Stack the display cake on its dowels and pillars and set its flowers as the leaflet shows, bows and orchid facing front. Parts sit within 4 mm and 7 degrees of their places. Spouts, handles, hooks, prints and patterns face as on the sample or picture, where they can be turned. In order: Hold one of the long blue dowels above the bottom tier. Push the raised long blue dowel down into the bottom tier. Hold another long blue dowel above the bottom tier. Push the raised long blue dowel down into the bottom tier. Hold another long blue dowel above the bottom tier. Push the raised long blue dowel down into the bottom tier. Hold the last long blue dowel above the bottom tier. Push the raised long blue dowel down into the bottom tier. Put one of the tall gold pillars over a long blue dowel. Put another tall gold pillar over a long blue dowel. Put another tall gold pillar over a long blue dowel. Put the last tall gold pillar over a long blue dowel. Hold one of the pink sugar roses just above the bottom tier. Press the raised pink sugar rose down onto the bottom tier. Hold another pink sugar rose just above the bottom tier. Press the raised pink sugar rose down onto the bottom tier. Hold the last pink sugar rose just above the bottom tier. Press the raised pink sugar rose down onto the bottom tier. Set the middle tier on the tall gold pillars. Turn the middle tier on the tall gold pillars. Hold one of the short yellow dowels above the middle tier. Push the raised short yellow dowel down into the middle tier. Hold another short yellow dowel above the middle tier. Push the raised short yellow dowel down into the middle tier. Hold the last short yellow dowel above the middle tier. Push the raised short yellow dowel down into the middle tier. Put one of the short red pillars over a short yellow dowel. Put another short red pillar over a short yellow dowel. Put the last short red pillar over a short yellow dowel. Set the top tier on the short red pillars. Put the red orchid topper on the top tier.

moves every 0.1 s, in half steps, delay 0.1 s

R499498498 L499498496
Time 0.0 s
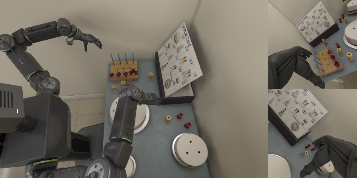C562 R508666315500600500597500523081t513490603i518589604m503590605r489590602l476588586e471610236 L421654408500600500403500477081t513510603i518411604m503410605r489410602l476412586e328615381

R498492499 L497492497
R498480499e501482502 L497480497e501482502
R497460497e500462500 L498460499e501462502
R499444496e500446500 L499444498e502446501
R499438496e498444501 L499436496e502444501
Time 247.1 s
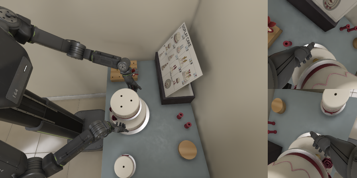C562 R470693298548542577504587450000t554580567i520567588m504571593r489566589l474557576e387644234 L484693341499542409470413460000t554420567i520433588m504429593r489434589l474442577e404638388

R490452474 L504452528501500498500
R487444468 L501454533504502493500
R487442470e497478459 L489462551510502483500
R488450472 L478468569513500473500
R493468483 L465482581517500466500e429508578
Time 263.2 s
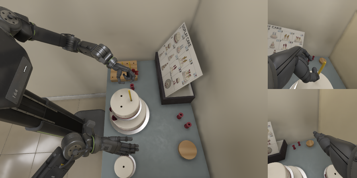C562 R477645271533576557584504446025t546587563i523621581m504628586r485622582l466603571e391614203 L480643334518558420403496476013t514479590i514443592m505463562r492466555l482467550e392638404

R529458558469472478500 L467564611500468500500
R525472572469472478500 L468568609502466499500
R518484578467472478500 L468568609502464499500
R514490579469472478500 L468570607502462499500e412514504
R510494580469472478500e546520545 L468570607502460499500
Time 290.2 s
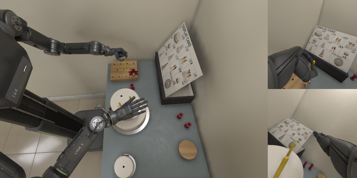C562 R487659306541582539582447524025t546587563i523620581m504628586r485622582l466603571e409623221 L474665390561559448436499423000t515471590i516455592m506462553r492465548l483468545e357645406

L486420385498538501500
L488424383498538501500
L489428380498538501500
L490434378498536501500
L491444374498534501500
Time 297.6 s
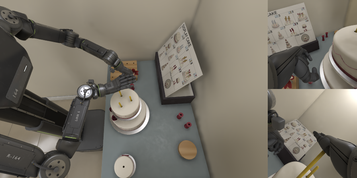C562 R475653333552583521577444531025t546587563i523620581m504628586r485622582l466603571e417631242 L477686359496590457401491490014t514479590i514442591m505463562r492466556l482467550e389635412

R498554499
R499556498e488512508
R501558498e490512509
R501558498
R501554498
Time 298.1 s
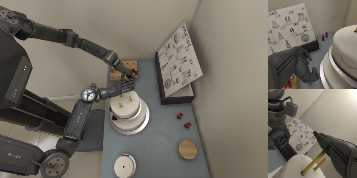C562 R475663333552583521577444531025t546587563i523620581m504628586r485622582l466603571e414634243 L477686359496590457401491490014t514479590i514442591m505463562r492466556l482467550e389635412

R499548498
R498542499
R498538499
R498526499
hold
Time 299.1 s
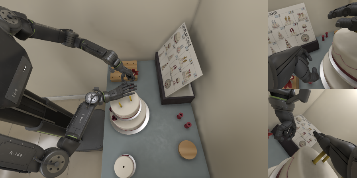C562 R475673333550584520578446531025t546587563i523620581m504628586r485622582l466603571e411636245 L477686359496590457401491490014t514479591i514442592m505463562r492466556l482467550e389635412

Lt502525512i504474510m499468539
Lt499525505i505481504m501450530
Lt498516500i504490499m501463515
Li503496499m501477502
Lm500490499
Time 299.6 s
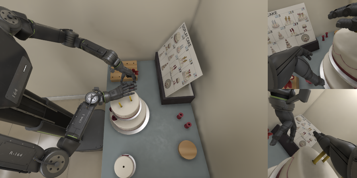C562 R475673333550584520578446531025t546587563i523620581m504628586r485622582l466603571e411636245 L477686360496590457401491490079t514508604i518413605m505420606r492466556l482467550e390635412

hold
hold
R499494498 L497522505506502498500t500491501i500506501m500506500
R499476498 L496548514512502499500t500489501i500512501m500512500
R499458496505502495500e507490490 L493582525522506496500t500487500i500513500m500512500
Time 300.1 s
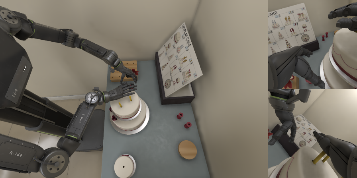C562 R475673333550584520578446531025t546587563i523620581m504628586r485622582l466603571e411636245 L477686360496590457401491490081t513508604i520413605m505412605r492466556l482467550e389635412

R501446489507502496500 L491604534531506493500t500488500i500511500m500512500
R505438465516502498500 L496618543539508491500t500496500i500501500m500505500
R514438434523502500500 L503616549539508491500t500488500i499506500m500507500r500500499l500500499
R523444404534502501500 L516596548533508493500t500497500i500502500m500502500l501500500
R528456386540502503500e461466401 L521568544525506493500t500497500i500504500m500505500
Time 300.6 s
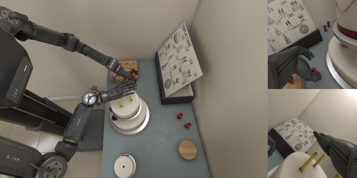C562 R476662328551582526578443526025t546587563i523620581m504628586r485622582l466603571e412633239 L476708368498597478400497494052t513492605i520427605m505428605r492466556l482467550e390639406

R528468380544504502500e452468403 L516538529t500493500i500504500m500504500
R524472381546504501500 Lt501481497i499509499m500509498r500500498l500500498
R520474380546504501500 Lt500499500i500501500m500501500r499500500l499500500
R514472380544504502500 Lt500508500i500499500
R506468382540504503500 Lm500496501r500500501l500500501
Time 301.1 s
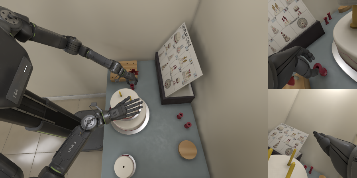C562 R482654304551571549580440505025t546587563i523620581m504628586r485622582l466603571e401627218 L480717374500599488400500496029t513478603i519435605m505436604r492466554l482467549e393639402

R498466390536504502500e432482451
R496478418527502501500
R494492450518502499500
R496502478
hold
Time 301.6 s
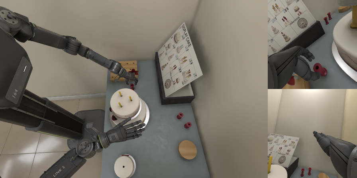C562 R483648284550558564581442489025t546587563i523620581m504628586r485622582l466603571e388624209 L480717374501599488400500496044t513489604i519433605m505432605r492466555l482467550e393639401

hold
R498500501
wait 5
R499498502
hold
R497500503
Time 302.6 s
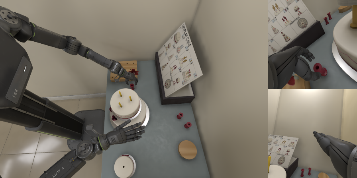C562 R483649283551557565580442488025t546587563i523620581m504628586r485622582l466603571e386625209 L480717374501599488400500496044t513489604i519433605m505432605r492466555l482467550e393639401

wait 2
R498498501
hold
L498510501
L499528502
L499546502
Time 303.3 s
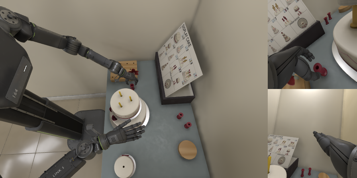C562 R483649283551557565580442488025t546587563i523620581m504628586r485622582l466603571e386626210 L480718374501599488400500496044t513489604i519433605m505432605r492466555l482467550e393639401

L498554501
L498546501
hold
hold
L498500501
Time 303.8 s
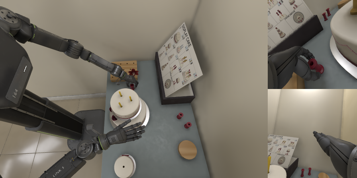C562 R483649283551557565580442488025t546587563i523620581m504628586r485622582l466603571e386626210 L480727375500599488400500496044t513489604i519433605m505432605r492466555l482467550e397640394

hold
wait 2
Lt500494500i500505500m500505500
hold
Li500505500m500505500
Lt500496500i500505500m500505500
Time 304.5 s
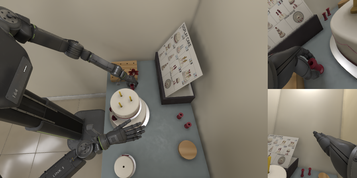C562 R483649283551557565580442488025t546587563i523620581m504628586r485622582l466603571e386626210 L480728375501599488400500496037t513485604i519436605m505436605r492466555l482467550e397640394

Lt500496500i500505500m500505500
Li500505500m500505500
Lt500496500i500505500m500505500
Li500505500m500505500
Lt500496500i500505500m500505500
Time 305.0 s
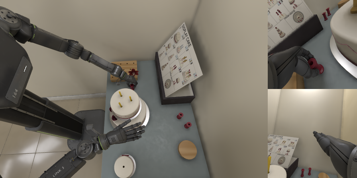C562 R483649283551557565580442488025t546587563i523620581m504628586r485622582l466603571e386626210 L480728375501599488400500496022t513479604i519445605m505444605r492466555l482467550e397640394

Lt500496500i500505500m500505500
Lt500496500i500505500m500505500
Lt500501500i500500499m500505500
Lt500496499i500502499m500501499
Lt501489497i499505498m500502498r500500499l500500499
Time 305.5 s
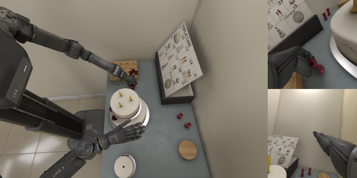C562 R483649283551557565580442488025t546587563i523620581m504628586r485622582l466603571e386626210 L480728375501599488400500496017t513479605i520448605m505450606r492466555l482467550e397640394

Lt501487497m500503498r500500497l500500498
Lm500504498l501500498
Li499506498l501500498
Lm500505498r500500498l501500498
Li499507498r500500498l500500498
Lt501489497r500500498l500500498
Lr500500498l500500498
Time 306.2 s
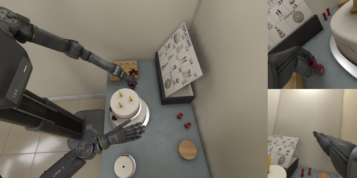C562 R483649283551557565580442488025t546587563i523620581m504628586r485622582l466603571e386626210 L480728375501599488400500496015t513476604i520448605m505449605r492466551l483467546e397640394

Lt501488497r500500498
Ll501501500
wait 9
L498476501500502500500
L498448501500506500500
L499410498500512500500e483478571
L498386492500520500500
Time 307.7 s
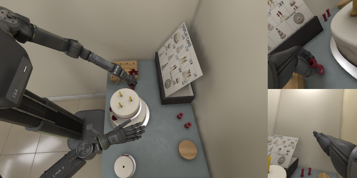C562 R483649283551557565580442488025t546587563i523620581m504628586r485622582l466603571e386626210 L480724375500599489400500497015t513476604i520448605m505449605r492467549l483468545e396640397

L498368484500528500500
L495364476500534500500
L497364468498536501500
L497366459498538501500
L498368451499542502500
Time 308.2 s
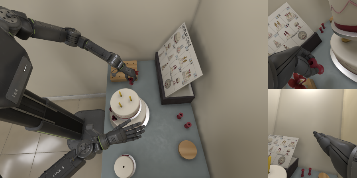C562 R483649283551557565580442488025t546587563i523620581m504628586r485622582l466603571e386626210 L480698371499599489401501516015t513476604i520448605m505449605r492467549l483468545e394631413

L500370442501544502500
L500376434500546500500
L501380423498548501500
L499386415498548501500e558456486
L499388409498548501500
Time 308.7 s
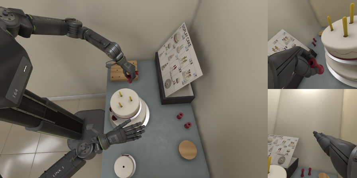C562 R483649283551557565580442488025t546587563i523620581m504628586r485622582l466603571e386626210 L480671359495599490411500546015t513476604i520448605m505449605r492467549l483468545e401621418

L496394404498544501500
L492400398498544501500
L484410392500540500500
L475424389500538500500
L460450382500534500500
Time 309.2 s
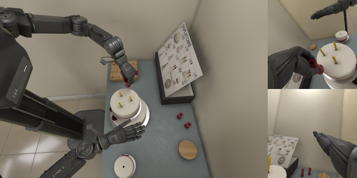C562 R483649283551557565580442488025t546587563i523620581m504628586r485622582l466603571e386626210 L479649338492599492431500572015t513476604i520448605m505449605r492467549l483468545e415614411

L450478383498532501500
L450498398498526501500
L457506421498520501500
L472506454
hold
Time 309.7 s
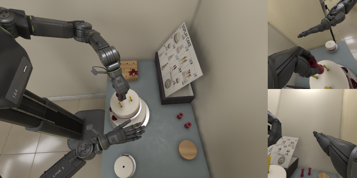C562 R483649283551557565580442488025t546587563i523620581m504628586r485622582l466603571e386626210 L471644315490599494449500586015t513476604i520448605m505449605r492467549l483468545e422614398

L495500497
L497498503500500500500
hold
hold
hold
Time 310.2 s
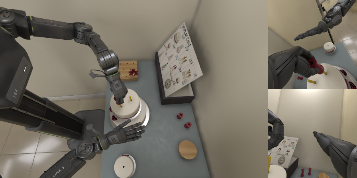C562 R483649283551557565580442488025t546587563i523620581m504628586r485622582l466603571e386626210 L469644312490599494451500587015t513476604i520448605m505449605r492467549l483468545e422614396

hold
hold
hold
L497498505
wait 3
L495510504498500501500
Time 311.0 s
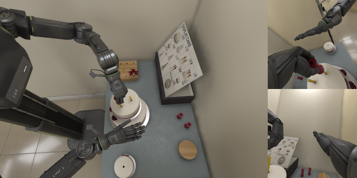C562 R483649283551557565580442488025t546587563i523620581m504628586r485622582l466603571e386626210 L469644312490599494451500587015t513476604i520448605m505449605r492467549l483468545e422614396

L493522504496500499500
L495534504
L496542501
L498554501
L498566501
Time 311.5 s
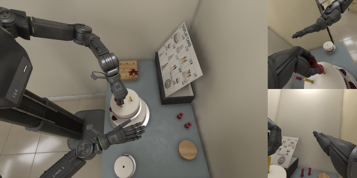C562 R483649283551557565580442488025t546587563i523620581m504628586r485622582l466603571e386626210 L469650312490599492451502587015t513476604i520448605m505449605r492467549l483468545e420617397

L501564502
L502552501
L501530502
hold
L498502501
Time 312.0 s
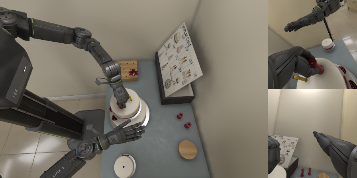C562 R483649283551557565580442488025t546587563i523620581m504628586r485622582l466603571e386626210 L470662312490599492451502587015t513476604i520448605m505449605r492467549l483468545e418621395

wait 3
Lt500494499i499503499m500503499
Lt500499500i500501500m500501500
Lt500501500i500499500m500499500
Lt500501500i500498500m500498500
Lt500502500i500497500m500497500
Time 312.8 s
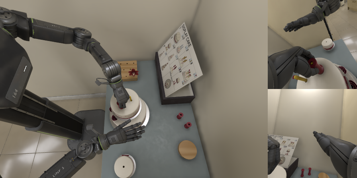C562 R483649283551557565580442488025t546587563i523620581m504628586r485622582l466603571e386626210 L470662312490599492451502587017t513477605i520448606m505449605r492467549l483468545e418621395

Lt500503500i500497500m500497500
Lt500508500i500491500m500490500r500500502l500500501
Lt500511500i500487500m500486500r500501502l500500503
Lt500508500m500489500r499499504l500500502
Lr499499503
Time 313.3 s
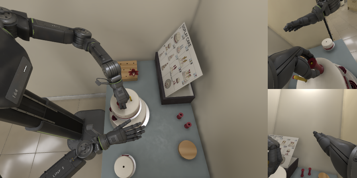C562 R483649283551557565580442488025t546587563i523620581m504628586r485622582l466603571e386626210 L470662312490599492451502587035t513485605i520438606m505438605r492467551l483468546e418621395

Lr500500502l500500501
Lr500500502l500500501
R496488495502502499500 L497488503l500500501
R493470483504504501500 L497468503l500500501
R487458454510508499500 L499452502r500500501l500500501e514476506
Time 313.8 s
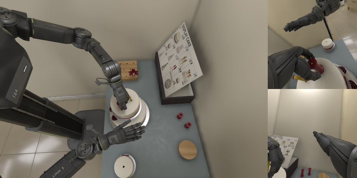C562 R483648282551556565580442487025t546587563i523620581m504628586r485622582l466603571e386625209 L470661312490599492451502587044t512489605i520432606m505433605r492466554l482468549e418621395

R479458419514512498500 L498444501
R467464391520518496500 L498446501503504497500l500499501
R457468379524520495500 L500450500507510494500
R443464381526522495500 L508468498508516492500
R430456391524522495500 L522494496512520490500
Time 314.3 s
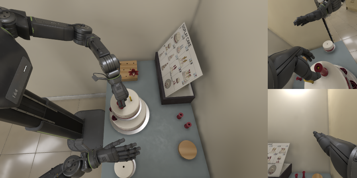C562 R478640263559547566577443471025t546587563i523620581m504628586r485622582l466603571e373623204 L470650312492600495453501589044t512489605i520432606m505433605r492466555l482467550e421616396

R425452411520520496500e379510522 L536516494515524487500
R431458434515516496500 L550520492518530484500
R449470458510510497500 L558518492520534482500
R471484479 L564512492522534481500
L568510491521534479500
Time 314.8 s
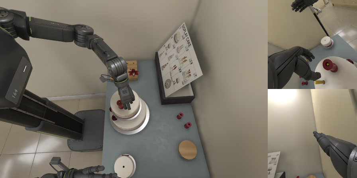C562 R465631247567538563572446456025t546587563i523620581m504628586r485622582l466603571e349625208 L480653311502600508472493596044t512489605i520432606m505433605r492466555l482467550e426612388

L572510490521534479500
L564510492518530482500
L546512495515522485500
L525510499510514491500
hold
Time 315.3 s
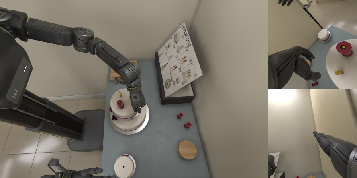C562 R465631246568538563572447455025t546587563i523620581m504628586r485622582l466603571e347625209 L494656309516597519492482598044t512489605i520432606m505433605r492466555l482467550e431605373

hold
hold
L498500501
hold
hold
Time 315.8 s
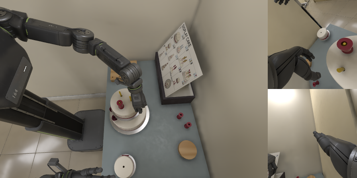C562 R465631246568538563572447455025t546587563i523620581m504628586r485622582l466603571e347625209 L495656309518596521494480598044t513489605i520432606m505433605r492466555l482467550e432605371

hold
Rt503499500i500499502
Rt516484509i499492509m500495505r500493507l500499502
Rt518460525i499484515m501483513r502462519l502485511 L497498503
Rt500437536i498477517m501470517r505425505l509449513
Rt463424533i498479513m501469513r506424468l515434487
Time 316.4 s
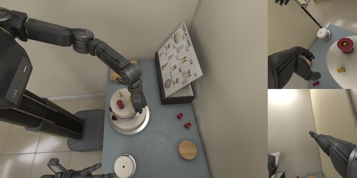C562 R465631246568538563572447455032t561572572i522612590m504622592r486609593l467599576e347625209 L495656309518596521494480598044t513489605i520432606m505433605r492466555l482467550e432605371

Rt451440518i499485508m501479506r504454459l511450467
Rt465467504l510482470
Rt485483497i500496502l504499486
Rt492493498r500500495l501500494
Rr500500496
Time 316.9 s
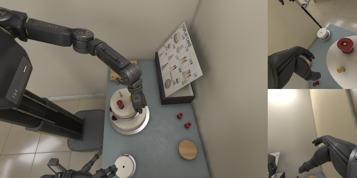C562 R465631246568538563572447455081t519495605i520590604m505590605r492533561l481533554e347625209 L495656309518596521494480598044t513489605i520432606m505433605r492466555l482467550e432605371

Rr500500497 B503501504
B510503514
B521507530
B532511546
B541514559
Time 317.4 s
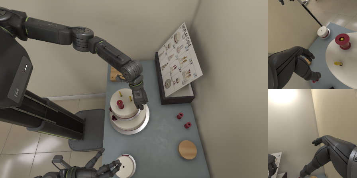C562 R470630252565537566573446458081t513490603i520589604m506590605r492533556l482533550e356625210 L498655316518596522490480597044t513489605i520432606m505433605r492466555l482467550e433605376

B547517568
R504500505 B550518573
B551518573
B548517570
B543516562
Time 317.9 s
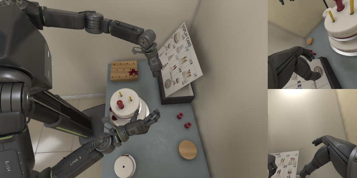C562 R507631296547538580581447477081t513490603i520589604m506590605r492533556l482533550e403625227 L518657365511596525467480592044t513489605i520432606m505433605r492466555l482467550e439605406

B534513551
B525509536
B514504521
hold
hold
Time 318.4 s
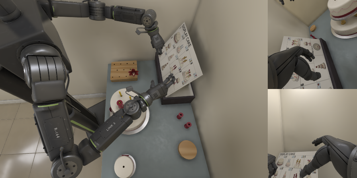C562 R523631331534538586584447491081t513490603i520589604m506590605r492533556l482533550e432625245 L523657400507596526452481586044t513489605i520432606m505433605r492466555l482467550e439605428

hold
hold
hold
hold
hold
